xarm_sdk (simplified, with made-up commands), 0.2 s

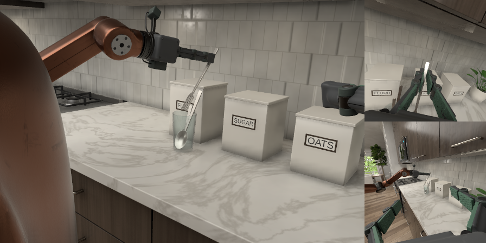R 504 -206 313, 52 85 -7, 84 -50 21, 138. L 830 262 289, 95 -26 -15, -26 -96 -3, 9. Camera 91 -266 352, 75 61 -26, 64 -77 4
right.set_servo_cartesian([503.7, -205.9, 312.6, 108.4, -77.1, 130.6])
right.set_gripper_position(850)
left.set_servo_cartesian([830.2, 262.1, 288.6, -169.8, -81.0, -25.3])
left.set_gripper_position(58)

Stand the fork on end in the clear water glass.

right.set_servo_cartesian([503.8, -205.9, 312.5, 108.3, -77.1, 130.6])
left.set_servo_cartesian([844.9, 304.5, 292.2, -137.8, -89.4, -55.8])
left.set_gripper_position(0)
